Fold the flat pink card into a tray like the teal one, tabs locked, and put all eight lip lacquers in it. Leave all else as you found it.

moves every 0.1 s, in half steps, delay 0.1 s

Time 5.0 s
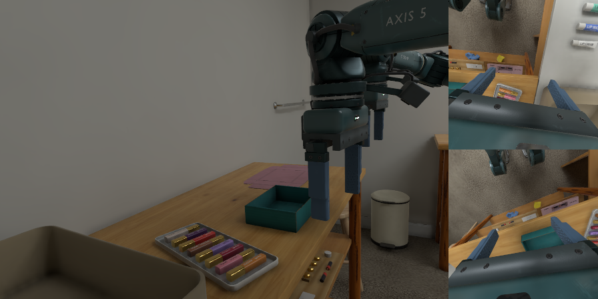C508 R591528437500600500435500424110e654483476 L536533350499600500435500424110e570484283

hold
B501499500
B502497501
B504493502
B506489503
B509486504
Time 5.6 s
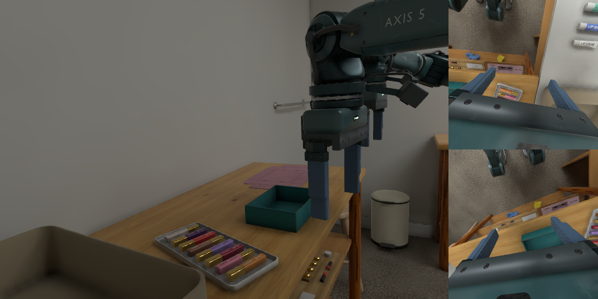C508 R591528438500600500435500424110e654483479 L537533351499600500436500423110e571484285

B511483505
B513480506
B515477506
B516474507
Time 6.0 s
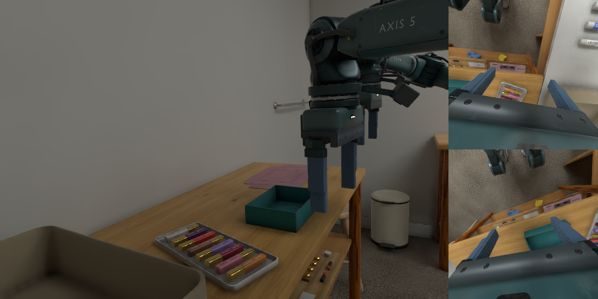C508 R591528447500600500436500423110e653483489 L538533359499600500437500422110e573484294

B518472508
B519470509
B520468509
B521466509
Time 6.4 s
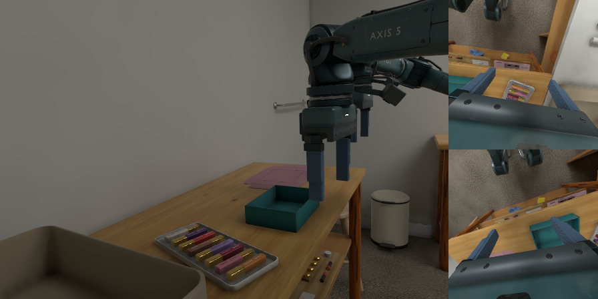C508 R591528461500600500439500421110e652483504 L541533372499600500439500421110e578484306

B523464510
B524463510
B524462510
B524462511
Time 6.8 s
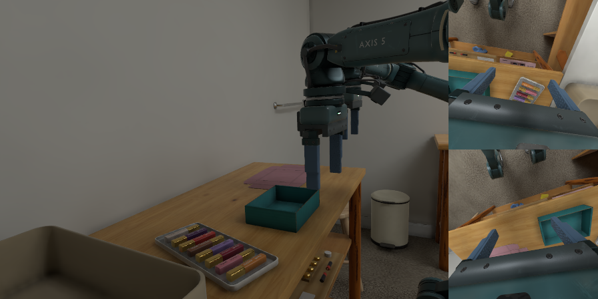C508 R591528476500600500441500419110e651483522 L543533385499600500441500419110e582484323

B525461511
B525461511
B524462511
B523463510
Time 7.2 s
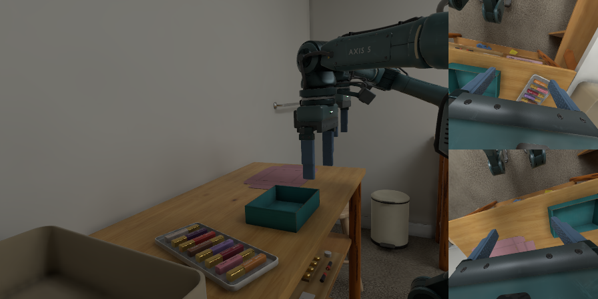C508 R590528493500600500444500417110e648483541 L545533401499600500444500417110e586484340

B523464510
B523465510
B522466510
B520468509
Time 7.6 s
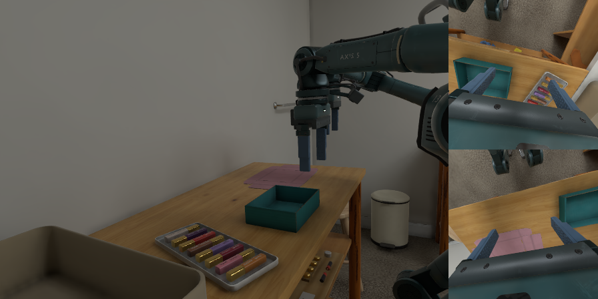C508 R588528509500600500446500416110e645483559 L547533416499600500447500415110e589484355

B518470508
B517473507
B516475507
B514478506
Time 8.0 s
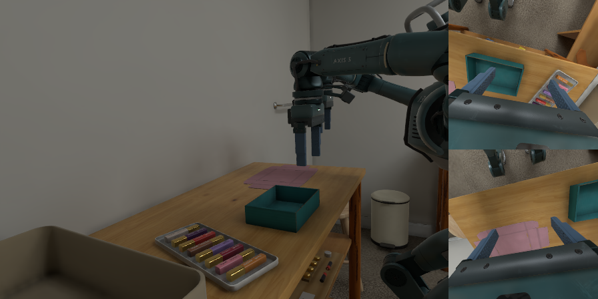C508 R587528522500600500448500415110e643483572 L548533428499600500449500414110e592484368

B512481505
B510484505
B508488504
B506491503
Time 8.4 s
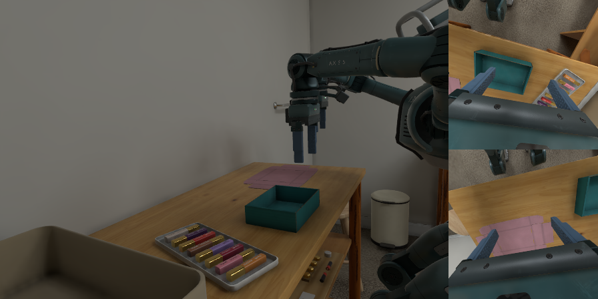C508 R586528530500600500450500414110e641483581 L548533435499600500450500413110e593484375

B504494501
hold
hold
hold
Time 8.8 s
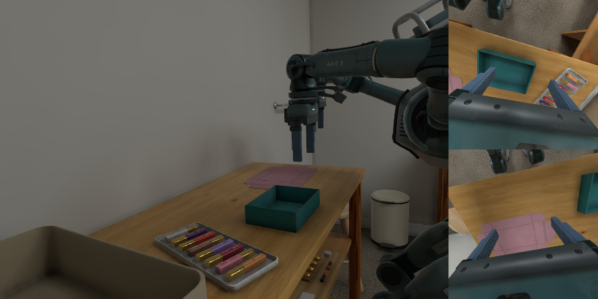C508 R585528532500600500450500414110e641483582 L548533437499600500450500413110e593484377

hold
L498500499
L497502494503500499500
L494504487505500499500
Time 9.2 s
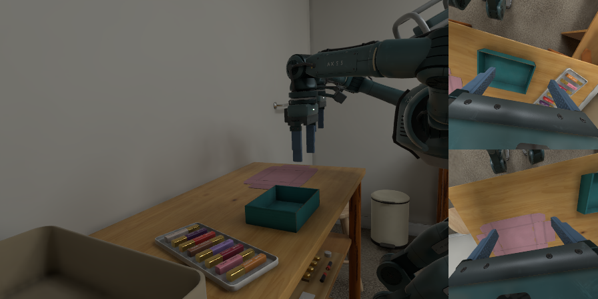C508 R585528532500600500450500414110e641483582 L548533437500600500450500413110e593485376

L491506483507500500500e508518486
L488508481507500500500e509518484
L487510479510500499500e507528483
L486514476511500497500e507538481
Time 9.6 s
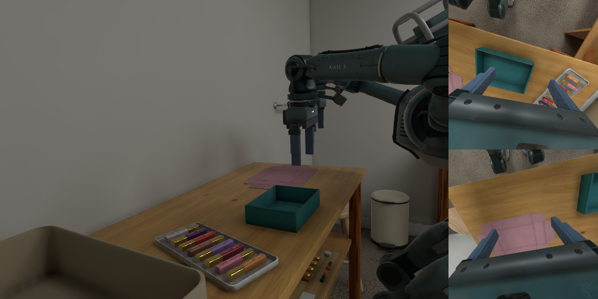C508 R586528532500600500450500414110e641482582 L545535432500600507450506413110e595491373

L485520478514502496500e506542482
L485524482516504496500e502550485
L485530486516508496500e498558487
L483536493516510496500e492558493
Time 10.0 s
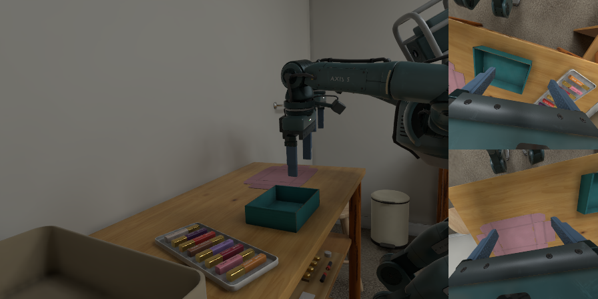C508 R585528532500600500450500414110e641483582 L542540428504598519448518417110e595502369

L484538504518514497500e488562497
L482540515518518497500e480566507
L482542527518522497500e471566513
L483544541518524497500e469562521
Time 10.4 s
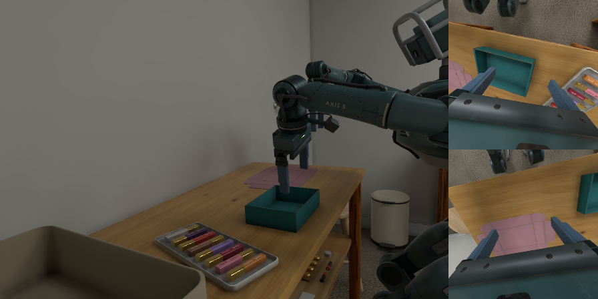C508 R585528532500600500450500414110e641482582 L539547430509595530440529426110e591516371

L482538554514528499500e463556532
L483532564513534501500e454546543
L484528574512536503500e453538549
L486520582509538505500e447528559
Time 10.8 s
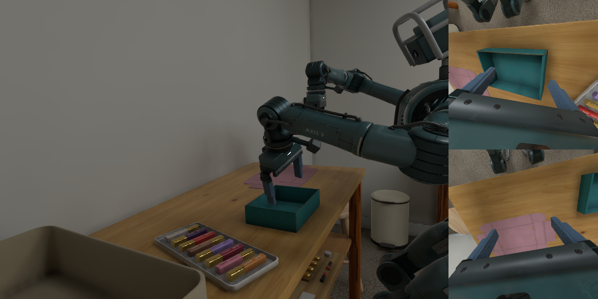C508 R585528532500600500450500414110e641483582 L535556442518591537425537445110e581526380

L488512588507542509500e446516564
L489504591506544510500e449506567
L491500594503544511500e446494577
L496498602501546514500e448482581
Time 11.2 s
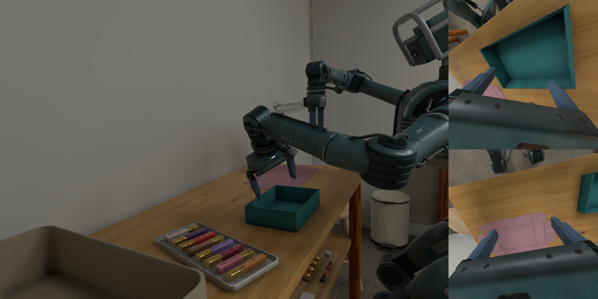C508 R585528532500600500450500414110e641483582 L532558462525591535410534474110e569528395

L499496604500548516500e453472584
L500492602497548517500e460468588
L501488593493544519500e467458585
L503484583492542521500e475454578
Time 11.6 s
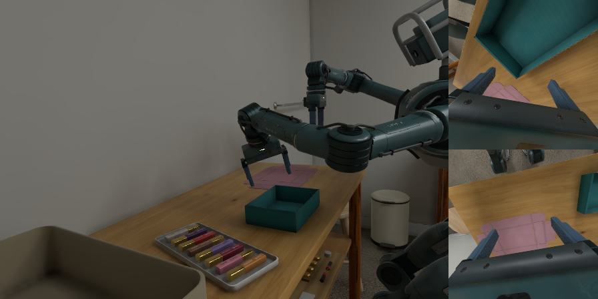C508 R585528532500600500450500414110e641483582 L532556486523595522403521512110e560521414

L500480572491538520500e483452573
Re500496500 L499478562491534520500e488448567
L497480549490530522500e495450555
L494478538489526519500e500456547
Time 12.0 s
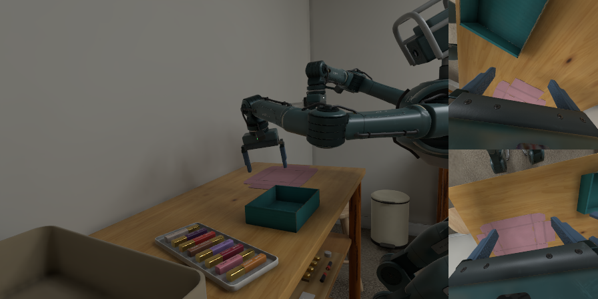C508 R585528532500600500450500414110e641482582 L531552500513599509407509536110e558510429

L492478533490520517500e503460543
L494480526492516514500e504464537
L494484518493514512500e505474524
L496488511495510509500e504480516
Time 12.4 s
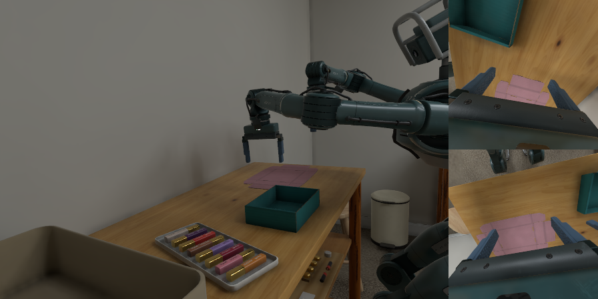C508 R585528532500600500450500414110e641482582 L530548506503600502412502547110e558502437

L498492508497504505500
hold
hold
hold
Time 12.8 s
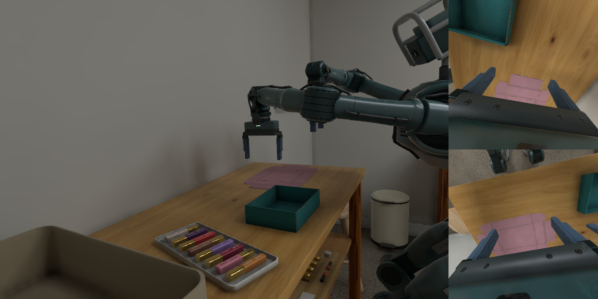C508 R585528532500600500450500414110e641482582 L530546507500600500413500550110e559501439

R492514521500500500490 L504504514500500500460
R481532544 L509508533500500500460
R471548569 L515512553500500500460
R464558585 L519514567500500500460
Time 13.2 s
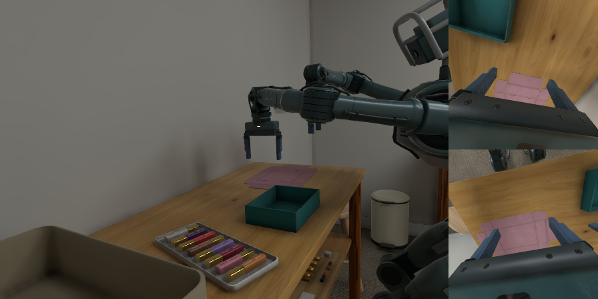C508 R583532538500600500450500413100e641487586 L531547512500600500413500550095e559501444

R462564593 L523516576500502500460
R462564593 L522518580502502501460
R460564592 L522524580502500501460e522506573
R460564592502502501500 L521530575500500500460
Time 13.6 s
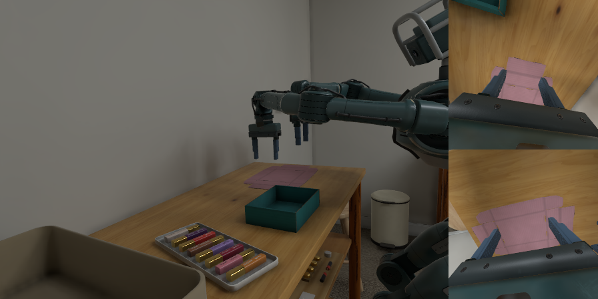C508 R573548561501600500450500413100e642496590 L536552530500600500414500551055e563503460

R462568589 L518542564500500500460
R465572584 L515556550502500501460
R472582564 L510564531502500501464
R480588542 L504564516
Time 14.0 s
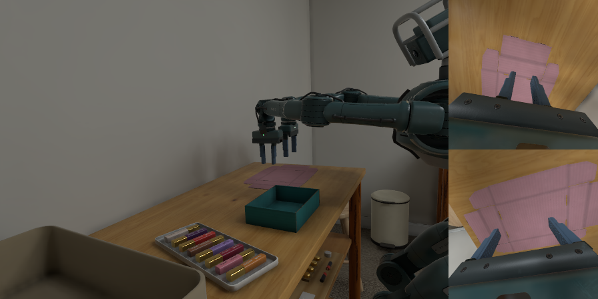C508 R567562577501600500449500414100e640506591 L539561541500600500414500551023e567509472

R489578519 L502552508500500500500
R496556507 L499534502
R500528500 L500516500
hold
